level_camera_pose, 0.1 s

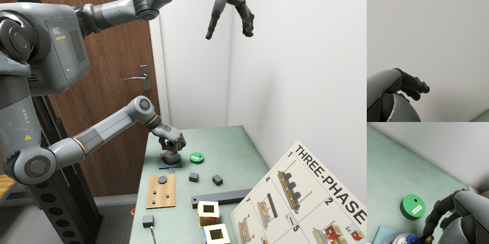R -67 487 633, 0 100 1, 97 0 -24, 4, tips 17 31 108, 25 58 109, 6 44 65, -13 42 58. L 130 65 631, 1 100 0, -100 0 -8, 96, tips 17 13 122, 29 -106 123, 6 -107 125, -18 -107 121. Camera 550, -3 49 87, 100 6 0
R483622408500600501597500476004t500500500i500500500m500500500r500500500 L532516408501600500400500492096t500500500i500500500m500500500r500500500

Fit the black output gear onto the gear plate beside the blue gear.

R483622408500600503597501476000t501504498i500496498r500500501 L533516408
